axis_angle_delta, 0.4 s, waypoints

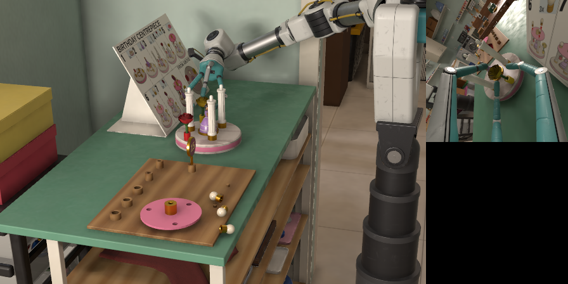R 596 -200 90, -17 92 -35, 23 -31 -92, 49, tips 0 -32 200, 27 15 199, -27 15 199. Camera -169 1614 813, 34 -85 -40, -93 -37 -2

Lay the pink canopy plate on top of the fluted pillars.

position: 0.3 -2.4 5.2; rotation: -0.30 -0.93 0.23 7.5; gripper: 4.3; thumb: 0.0 0.5 -0.1; index: -0.3 -0.1 0.0; middle: 0.3 -0.1 0.0
